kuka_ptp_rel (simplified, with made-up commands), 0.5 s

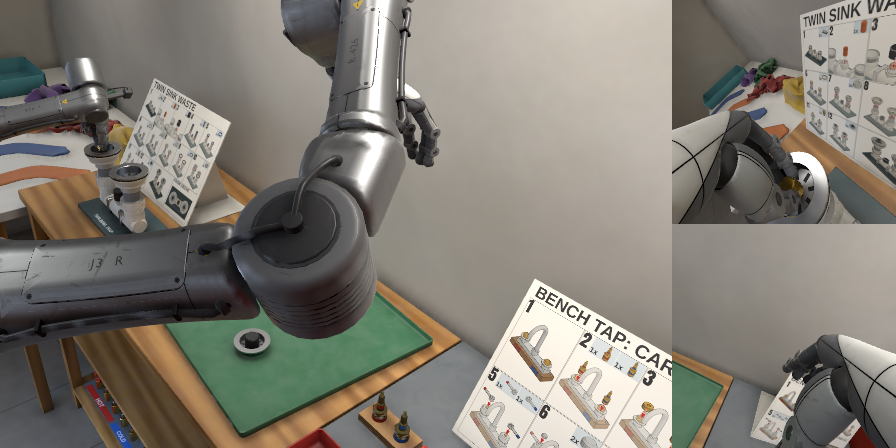R joints 89 54 -48 89 -111 94 -131, 668 -140 489, 0 0 -100, 100 0 0, 104, tips 9 -10 133, 25 112 135, 7 113 135, -11 113 131. L joints -11 65 14 106 30 -99 86, 405 747 194, 0 0 -100, -6 -100 0, 12, tips 16 -34 134, 26 -62 135, 6 -63 135, -11 -44 70. Torso joints 847. Base. Camera 239 -785 843, 42 75 -51, 88 -46 5

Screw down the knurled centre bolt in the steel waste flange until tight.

R: PTP_REL {A1 -0.07, A2 -0.06, A3 -0.05, A4 -0.06, A5 -0.06, A6 -0.09, A7 -0.02}
L: PTP_REL {A1 -15.00, A2 1.90, A3 11.36, A4 0.95, A5 16.93, A6 30.85, A7 -41.40}
L: GRIP(0.0)
L: SET_thumb({thumb_x 0.5, thumb_y -3.9, thumb_z -1.7})
L: SET_index({index_x -0.3, index_y 3.2, index_z -0.9})
L: SET_middle({middle_x 0.3, middle_y 2.9, middle_z -0.9})
L: SET_ring({ring_x 0.0, ring_y -0.1, ring_z -3.7})
